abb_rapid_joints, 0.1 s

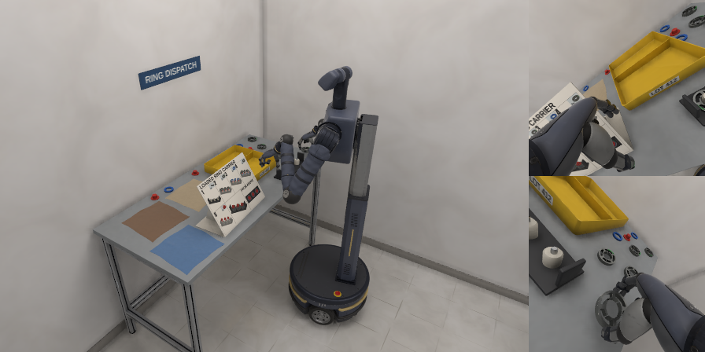R joints -37 24 42 117 55 -63 -24, 294 -482 57, 0 0 -100, 100 0 0, 64, tips 15 7 125, 24 86 126, 7 85 125, -10 41 57, -22 41 52. L joints 23 19 -47 135 7 -107 44, 401 59 184, 0 0 -100, -98 18 0, 82, tips 15 2 125, 23 -95 126, 6 -96 126, -10 -41 66, -22 -40 59. Torso joints 813. Base. Camera -130 1869 1246, 26 -82 -51, -95 -30 0
T_ROB_R: MoveAbsJ [-36.9,24.4,41.9,116.7,54.8,-62.7,-23.7], vmax, fine, tool0;
T_ROB_R: g_MoveTo 63.5;
T_ROB_R: Set_thumb [15.3,7.0,124.7];
T_ROB_R: Set_index [24.3,85.8,125.7];
T_ROB_R: Set_middle [6.5,85.3,125.3];
T_ROB_R: Set_ring [-10.0,41.2,57.1];
T_ROB_R: Set_little [-21.7,41.2,51.9];
T_ROB_L: MoveAbsJ [23.2,19.4,-46.6,135.2,7.4,-107.0,43.8], vmax, fine, tool0;
T_ROB_L: g_MoveTo 81.8;
T_ROB_L: Set_thumb [15.1,1.6,124.6];
T_ROB_L: Set_index [23.2,-94.7,125.7];
T_ROB_L: Set_middle [6.1,-95.7,125.5];
T_ROB_L: Set_ring [-10.0,-40.6,65.7];
T_ROB_L: Set_little [-21.7,-39.5,59.4];
Set_torso [813.2];
Set_base [0.0,0.0,0.0];

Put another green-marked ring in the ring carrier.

T_ROB_R: MoveAbsJ [-37.8,26.9,45.0,123.5,55.8,-68.6,-17.8], vmax, fine, tool0;
T_ROB_R: g_MoveTo 49.1;
T_ROB_R: Set_thumb [16.1,23.8,123.6];
T_ROB_R: Set_index [23.2,78.1,125.6];
T_ROB_R: Set_middle [6.4,76.7,124.2];
T_ROB_R: Set_ring [-10.5,41.7,56.8];
T_ROB_R: Set_little [-21.5,41.5,51.0];
T_ROB_L: g_MoveTo 82.1;
T_ROB_L: Set_thumb [15.2,1.6,124.6];
T_ROB_L: Set_index [23.1,-94.7,125.7];
T_ROB_L: Set_middle [6.1,-95.5,125.5];
T_ROB_L: Set_ring [-10.0,-40.6,65.8];
T_ROB_L: Set_little [-21.4,-39.6,59.5];
